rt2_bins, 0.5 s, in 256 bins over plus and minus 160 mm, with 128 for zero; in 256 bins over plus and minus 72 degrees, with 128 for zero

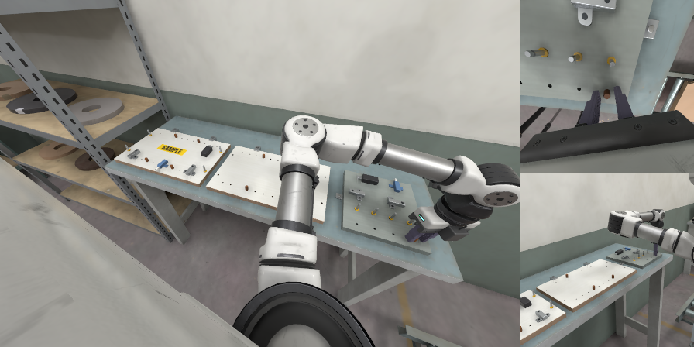R 638 -245 17, 0 0 -100, 48 -88 0, 25. Base. Head 28 46. Camera 241 38 493, 62 33 -72, 47 -88 0

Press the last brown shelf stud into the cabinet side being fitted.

0 128 128 128 128 128 128 254 128 128 128 128 128
